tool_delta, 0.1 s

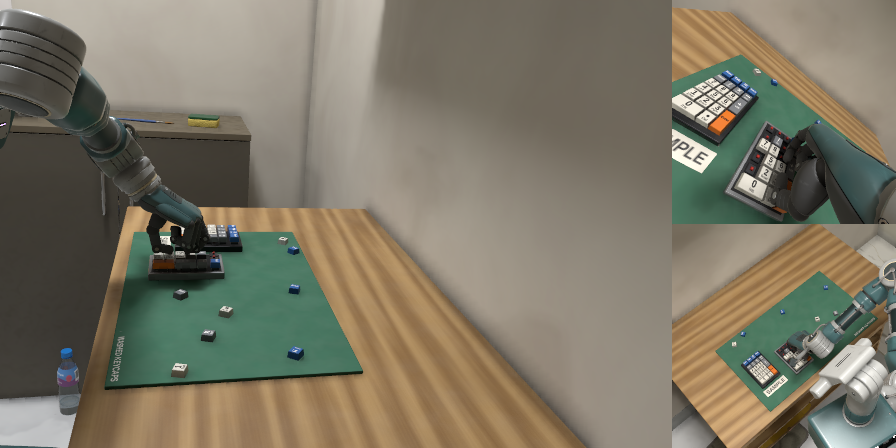R -246 424 1011, -1 100 1, 98 1 21, 8, tips 18 30 106, 18 62 108, 6 44 65, -10 41 58, -21 41 53. Base. Camera 463, 3 32 95, 100 -9 0

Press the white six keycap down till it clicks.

R497485498508500500501t500500500i499501500m500499506r500500503l500499504 B500500500
